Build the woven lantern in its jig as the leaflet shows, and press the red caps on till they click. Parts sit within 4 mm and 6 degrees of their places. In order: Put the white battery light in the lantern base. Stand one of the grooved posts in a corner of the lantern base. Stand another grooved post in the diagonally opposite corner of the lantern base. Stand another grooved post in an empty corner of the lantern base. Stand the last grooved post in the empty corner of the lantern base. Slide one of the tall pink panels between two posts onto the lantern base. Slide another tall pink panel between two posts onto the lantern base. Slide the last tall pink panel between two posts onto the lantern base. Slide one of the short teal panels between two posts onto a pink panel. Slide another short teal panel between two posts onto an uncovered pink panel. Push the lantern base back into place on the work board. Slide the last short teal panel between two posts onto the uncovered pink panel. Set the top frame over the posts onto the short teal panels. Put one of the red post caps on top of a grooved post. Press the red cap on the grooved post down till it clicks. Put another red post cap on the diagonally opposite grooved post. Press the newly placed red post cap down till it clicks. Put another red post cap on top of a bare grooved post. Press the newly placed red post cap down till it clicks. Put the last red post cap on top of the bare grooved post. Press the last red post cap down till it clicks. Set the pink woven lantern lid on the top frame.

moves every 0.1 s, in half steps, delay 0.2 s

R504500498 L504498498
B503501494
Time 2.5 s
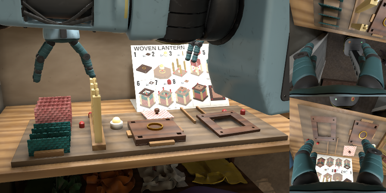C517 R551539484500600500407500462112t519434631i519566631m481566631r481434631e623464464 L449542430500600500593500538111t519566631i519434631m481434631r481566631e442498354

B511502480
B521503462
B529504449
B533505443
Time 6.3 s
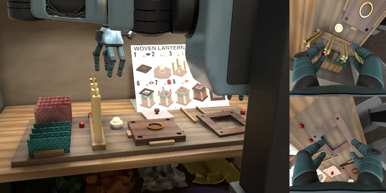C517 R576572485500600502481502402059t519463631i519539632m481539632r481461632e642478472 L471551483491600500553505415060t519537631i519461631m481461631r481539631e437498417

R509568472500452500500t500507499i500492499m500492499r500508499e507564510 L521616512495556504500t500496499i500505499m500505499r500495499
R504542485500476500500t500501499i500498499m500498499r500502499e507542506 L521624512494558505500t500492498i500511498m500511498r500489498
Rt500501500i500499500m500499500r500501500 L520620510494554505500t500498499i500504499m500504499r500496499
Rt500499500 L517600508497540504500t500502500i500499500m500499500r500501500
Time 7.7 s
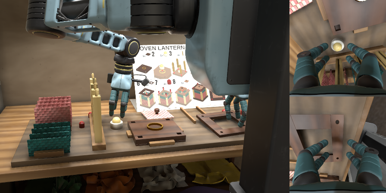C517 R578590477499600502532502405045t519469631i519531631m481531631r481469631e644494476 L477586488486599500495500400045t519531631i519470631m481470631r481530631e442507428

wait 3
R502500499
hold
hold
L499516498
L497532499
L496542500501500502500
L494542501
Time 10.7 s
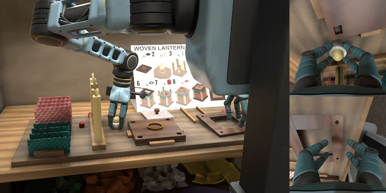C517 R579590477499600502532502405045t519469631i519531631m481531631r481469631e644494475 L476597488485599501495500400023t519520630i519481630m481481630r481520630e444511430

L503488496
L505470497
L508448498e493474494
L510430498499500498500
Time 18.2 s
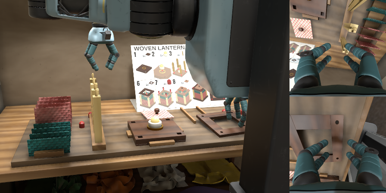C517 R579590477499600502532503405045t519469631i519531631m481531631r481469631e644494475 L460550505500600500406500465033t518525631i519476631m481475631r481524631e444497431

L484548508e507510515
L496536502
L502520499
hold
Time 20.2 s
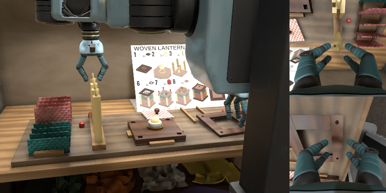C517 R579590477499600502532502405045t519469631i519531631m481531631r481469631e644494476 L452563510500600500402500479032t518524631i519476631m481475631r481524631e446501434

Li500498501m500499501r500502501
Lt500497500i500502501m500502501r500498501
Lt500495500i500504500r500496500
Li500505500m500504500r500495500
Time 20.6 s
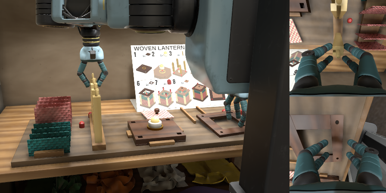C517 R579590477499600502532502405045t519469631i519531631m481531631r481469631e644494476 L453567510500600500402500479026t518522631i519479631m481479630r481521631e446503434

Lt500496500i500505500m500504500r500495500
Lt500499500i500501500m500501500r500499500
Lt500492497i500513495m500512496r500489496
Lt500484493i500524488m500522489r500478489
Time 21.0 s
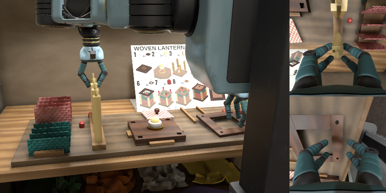C517 R579590477499600502532502405045t519469631i519531631m481531631r481469631e644494476 L453567510500600500402500479019t518518631i519482631m481482631r481517631e446503434

Lt500480490i500530484m500527485r500473485
Lt500482492i500527486m500518490r500481490
Lr500485492
Li500527487m500514493r500486493
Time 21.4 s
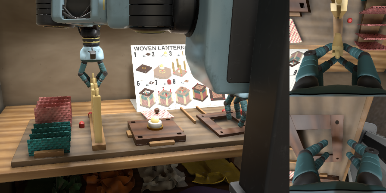C517 R579590477499600502532502405045t519469631i519531631m481531631r481469631e644494476 L453567510500600500402500479015t518516630i519484630m481494626r481505626e446503434

Lt500483493
Li500526487m500514493
Lt500484494i500526488m500513494r500487493
hold
L501486497t500485494i500524489m500512494r500488494
L501466497m500511494r500489494
L512448492501510502500t500486495i500522490m500510495r500490495
L530436484501530502500t500487495i500521491m500509496r500491496
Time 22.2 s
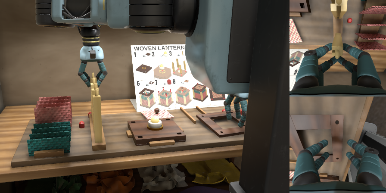C517 R579590477499600502532502405045t519469631i519531631m481531631r481469631e644494476 L452566510500600500402500479015t518516630i519484631m481494627r481505627e446502434

L555444470500556500500m500508496
L579462457500584500500i500520491r500492496
L596482446498604501500t500488495m500507496e491492485
L608494443498614501500t500488496i500519492m500507497r500493496e494490487
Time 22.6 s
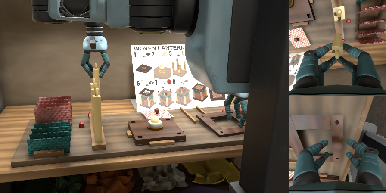C517 R579590477499600502532502405045t519469631i519531631m481531631r481469631e644494476 L458557507500600501400500499016t518516630i519484631m481494627r481506627e444500432

L611498440498618501500
L613498439497620499500
L611498440497618499500
L605498442497614499500t500489496i500518493m500506497r500494497
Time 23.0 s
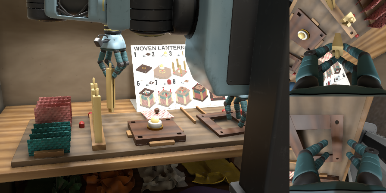C517 R579590477499600502533502405045t519469631i519531631m481531631r481469631e644494475 L475556498499600501419499559016t518516631i519484631m481494627r481506627e443498429

L590508451497596499500i500517493
L565520463497568499500m500505497r500495497
L538526478497540499500m500505498r500495498
L519518489
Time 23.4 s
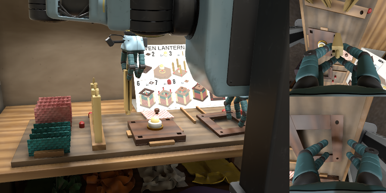C517 R579590477499600502532502405045t519469631i519531631m481531631r481469631e644494475 L491556490499600500467499595016t518516631i519484631m481494627r481506627e443499430

L508508494500508500500
hold
hold
L501500497t500490497
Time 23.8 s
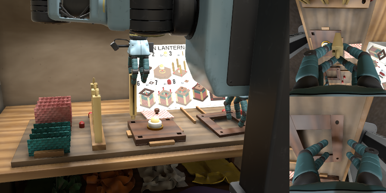C517 R579590477499600502532502405045t519469631i519531631m481531631r481469631e644494475 L494559488499600500479500598016t518516631i519484631m481494627r481506627e444500431

Li500516494r500495498
Lm500504498
Lr500496498
Lt500491496i500515494m500503498
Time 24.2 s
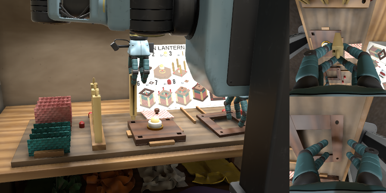C517 R579590477499600502532502405045t519469631i519531631m481531631r481469631e644494475 L494560488499600500480500598016t518516631i519484631m481494627r481506628e444500431

Lt500492497i500514495m500502499r500497499
Lr500498499
Lm500503499r500497499
Lt500491497i500516494m500504498r500496498
hold
L501500497
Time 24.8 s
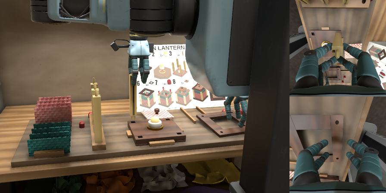C517 R579590477499600502532502405045t519469631i519531631m481531631r481469631e644494475 L494560488499600500480500598016t518516631i519483631m481493627r481506628e444500431

L501504497500498500500
L501508497500496500500
L501512497e501498502
L502512499
L502512499
L502512499
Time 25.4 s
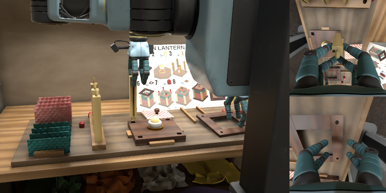C517 R579590477499600502532502405045t519469631i519531631m481531631r481469631e644494475 L494561488499600500478500598016t518516631i519483631m481493627r481506627e444500431

L501512497
L501512497
L501512497
L501512497
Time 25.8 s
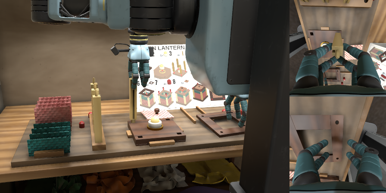C517 R579590477499600502532502405045t519469631i519531631m481531631r481469631e644494475 L494563488499600500478500598016t518516631i519483631m481493627r481506627e444500432

L501512497
L501512497
L501512497
L500508500
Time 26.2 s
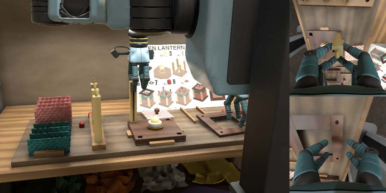C517 R579590477499600502532502405045t519469631i519531631m481531631r481469631e644494475 L494565488499600500478500598016t518516631i519483631m481493627r481506627e444501432

L501498497
hold
hold
hold
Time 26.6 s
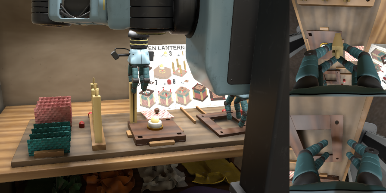C517 R579590477499600502532503405045t519469631i519531631m481531631r481469631e644494475 L494566488499600500478500598016t518516631i519484631m481493627r481506627e444502432

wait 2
Li499515494
L500500500t500496498i500507497m500502499r500498499
Lt500501500i500499500m500499500r500501500
Lt500502500i500498500m500498500r500503500
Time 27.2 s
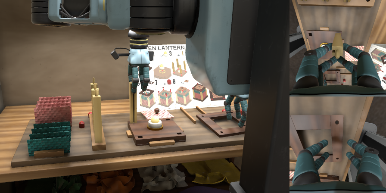C517 R579590477499600502532502405045t519469631i519531631m481531631r481469631e644494475 L494566488499600500478500598016t518516631i519484631m481493627r481506627e444502432

Lt500504500i500496500m500496500r500504500
Lt500508500i500492500m500489502r500512502
Lt500508500i500492500m500487503r500513503
Lt500504500i500496500m500488503r500513503
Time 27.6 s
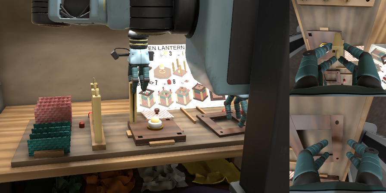C517 R579590477499600502532502405045t519469631i519531631m481531631r481469631e644494475 L494566488499600500478500598022t518519631i519481631m481491627r481509628e444502432

Lm500492502
Lm500495501r500505501
hold
Lr500502500
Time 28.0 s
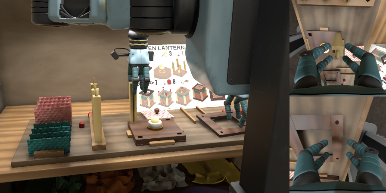C517 R579590477499600502532502405045t519469631i519531631m481531631r481469631e644494475 L494566488499600500478500598034t518525631i519475631m481478631r481522631e444502432

hold
Lm500499500
hold
L501494497
L501476497
L501450497
L501416497
L494398492m500499500r500501500
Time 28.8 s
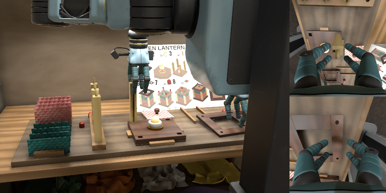C517 R579590477499600502532502405045t519469631i519531631m481531631r481469631e644494475 L494565488499600500478500598033t518525631i519475631m481476631r481524631e444501432

L475416481
L456448467
L445478462
L444492460
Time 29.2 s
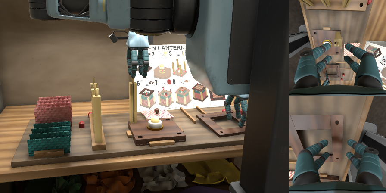C517 R579590477499600502532502405045t519469631i519531631m481531631r481469631e644494475 L493551487499600500478500598033t518525631i519475631m481475631r481525631e443497429

L445498462500502500500
L441500459
L428502450
L417508444
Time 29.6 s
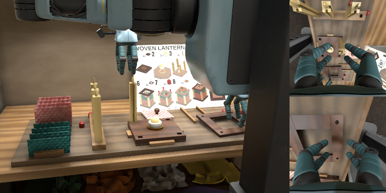C517 R579590477499600502532502405045t519469631i519531631m481531631r481469631e644494475 L484549481499600500478500598033t518525631i519475631m481475631r481525631e438498420

L422520446
L437534454500500500500
L461546472
L482546486
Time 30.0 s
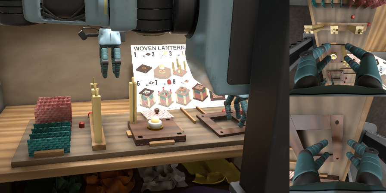C517 R579590477499600502532502405045t519469631i519531631m481531631r481469631e644494475 L471550473500600501479499598033t518525631i519475631m481475631r481525631e434500406

L496532495
L501516497
hold
L503500496500500500500
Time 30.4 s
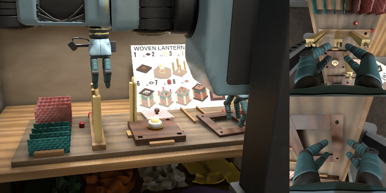C517 R579590477499600502532502405045t519469631i519531631m481531631r481469631e644494475 L466557470500600500479500598033t518525631i519475631m481475631r481525631e434501400

hold
hold
L502498499
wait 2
L502518499
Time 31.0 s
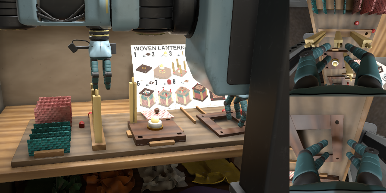C517 R579590477499600502532502405045t519469631i519531631m481531631r481469631e644494475 L466558470500600500479500598033t518525631i519475631m481475631r481525631e434502400

L500536500500502500500r500499500
L500548500t500496499i500507498m500507498r500493498
L500548500t501500500i500501500m500501500r500499500
L502534499t500494499i500510498m500510498r500491498
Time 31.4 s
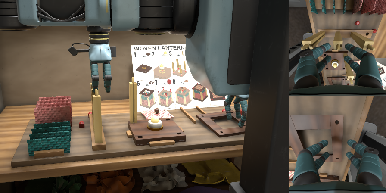C517 R579590477499600502532502405045t519469631i519531631m481531631r481469631e644494475 L466562470500600500479500598033t518525631i519475631m481475631r481525631e434502400

Lt500501501i500499501m500499501r500501501
Lt500496500i500507499m500507499r500493499
Lt500497501i500502501m500502501r500498501
Li500503501r500497501
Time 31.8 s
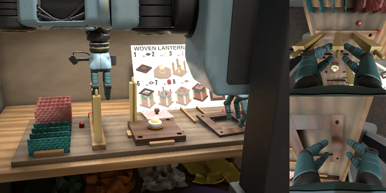C517 R579590477499600502532502405045t519469631i519531631m481531631r481469631e644494475 L466567470500600500480500598024t518522631i519481630m481480630r481520630e434503401

Lt500496500i500503501m500502501r500498501
Lt500499500i500501500m500499500r500501500
Lt500492497i500513495m500512496r500488496
Lt500484493i500525488m500523489r500477489
Lt500479490i500531482m500529484r500471484
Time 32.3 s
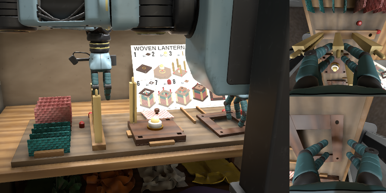C517 R579590477499600502532502405045t519469631i519531631m481531631r481469631e644494475 L466567470500600500480500598019t518518631i519483631m481483631r481517631e434503401

Lt500481491i500529484m500521488r500479488
Lt500481492m500517491r500483491
Li500528485m500516491r500484491
Lm500516492
Lt500482493i500527486m500515492r500485492
Lt500483493i500526487
L501488497m500514493r500486493
L501470497t500484494i500525488m500513493r500487493
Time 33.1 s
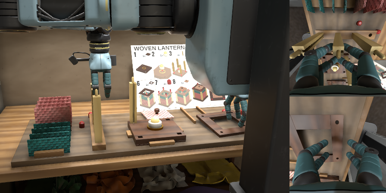C517 R579590477499600502532502405045t519469631i519531631m481531631r481469631e644494475 L466567470500600500480500598015t518516630i519485630m481495627r481505627e434503401

L510448498500494500500i500524488m500512493
L528432498500482500500t500485494r500488493
Re500498500 L558432497498460501500i500523489m500511494r500488494e503482530
L593444496498432501500r500489494
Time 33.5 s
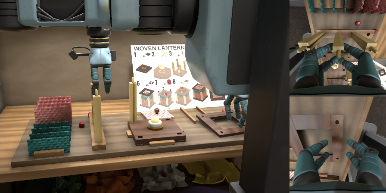C517 R579590477499600502532502405045t519469631i519531631m481531631r481469631e644494475 L466562470500600500478500598015t518516630i519485630m481495627r481506627e434502400

L621458494500412500500t500486495i500522490
L635468492500400500500m500510495
L637472491500400500500
L633476491500402500500e536478600
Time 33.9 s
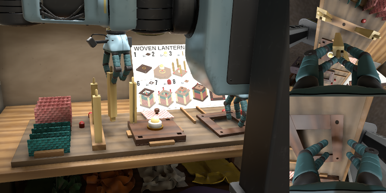C517 R579590477499600502532502405045t519469631i519531631m481531631r481469631e644494475 L481553470499600500443499582015t518516630i519485630m481495627r481506627e435500407

L617482492499414498500r500490495e537474589
L596490493501430497500e536480573
L585500493501438497500
L586512495501436497500t500487495i500521490m500509495r500491495
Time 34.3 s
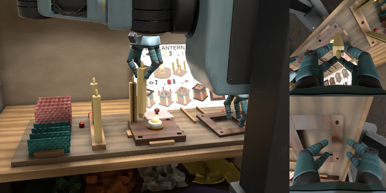C517 R579590477499600502532502405045t519469631i519531631m481531631r481469631e644494476 L502549469499600500409499542015t518517630i519485630m481494627r481506627e440497423

L592524495499430498500i500521491
L599534494499426498500
L588542494499436498500
L561546494502456499500
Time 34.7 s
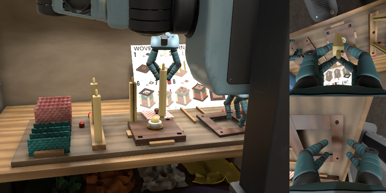C517 R579590477499600502532502405045t519469631i519531631m481531631r481469631e644494475 L516552468499600500400499505016t518517630i519485630m481494627r481506627e446495435

L533538496502476499500
L514524496
L505510497501496497500
hold
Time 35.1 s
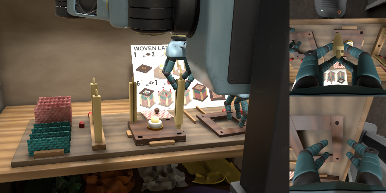C517 R579590477499600502532502405045t519469631i519531631m481531631r481469631e644494475 L526558468499600500402499481016t518517630i519485631m481494627r481506627e454497444

hold
hold
hold
hold
L498500496
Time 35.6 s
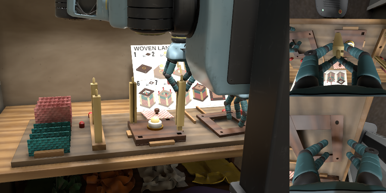C517 R579590477499600502532502405045t519469631i519531631m481531631r481469631e644494475 L526559468500600500402500480016t518517630i519485631m481494627r481506627e454498444

L496500497
hold
hold
hold
hold
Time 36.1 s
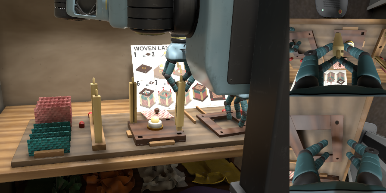C517 R579590477499600502532502405045t519469631i519531631m481531631r481469631e644494475 L526559468500600500402500480016t518517630i519485631m481494627r481506627e454498444

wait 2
L501502497
L503506496500498500500
L503510496
L503512496e504496503
L503512496e501498502
L501512497
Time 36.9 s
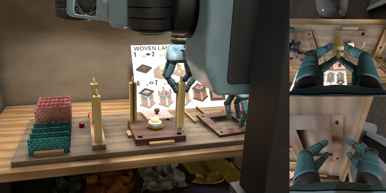C517 R579590477499600502532502405045t519469631i519531631m481531631r481469631e644494475 L526560467500600500402500479016t518517630i519485631m481494627r481506627e454499444

L501512497t500488496i500522490
L499512498
L501512497
L501514497
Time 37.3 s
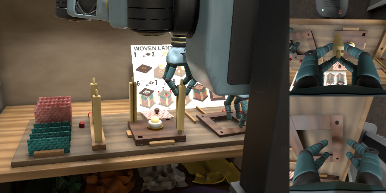C517 R579590477499600502532502405045t519469631i519531631m481531631r481469631e644494475 L526563467500600500402500479016t518517630i519485631m481494627r481506627e454499444

L501514497
L501514497i500520490m500508496r500492496
L499512498
L501512497
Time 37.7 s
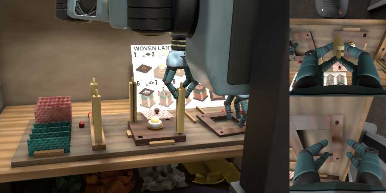C517 R579590477499600502532502405045t519469631i519531631m481531631r481469631e644494475 L526565467500600500402500479016t518517631i519485630m481494627r481506627e454500445

L501510497
L501498497
L499498498
hold
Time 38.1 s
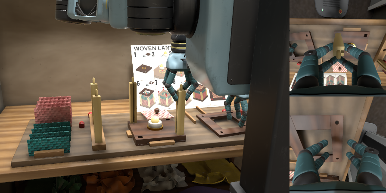C517 R579590477499600502532502405045t519469631i519531631m481531631r481469631e644494475 L527567467500600500402500479015t518517631i519485630m481494627r481506627e455500445

hold
hold
hold
Lt500490497i500517493m500507497r500493497
Lt500496499i500506498m500503499r500497499
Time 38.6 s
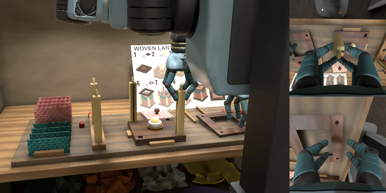C517 R579590477499600502532502405045t519469631i519531631m481531631r481469631e644494475 L526566467500600500402500479015t518517631i519485630m481494627r481506627e455500445

Lt500501500i500499500m500499500r500501500
Lt500503500i500497500m500497500r500503500
Lt500505500i500496500m500495500r500505500
Lt500508500i500492500m500488502r500512502
Lt500506500i500493500m500486503r500513503
Lt500502500i500495500m500488503r500512503
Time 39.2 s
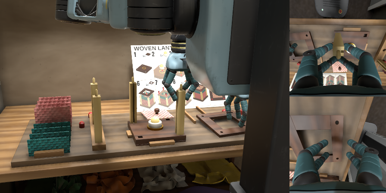C517 R579590477499600502532502405045t519469631i519531631m481531631r481469631e644494475 L526566467500600500402500479023t518521631i519481630m481491628r481510628e454500445

Lm500492502r500508502
Lt500499500m500495501r500505501
hold
hold
